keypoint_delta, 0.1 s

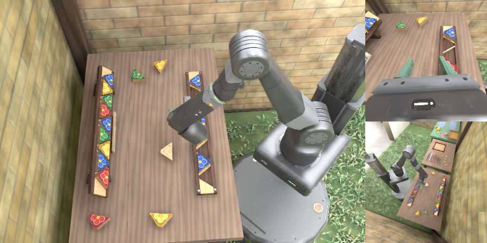R -13 1180 819, -20 57 80, 97 0 25, 68. Base. Camera 1264, 0 84 54, 100 0 0

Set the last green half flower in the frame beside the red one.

R471499542487499488482499502 B500500500
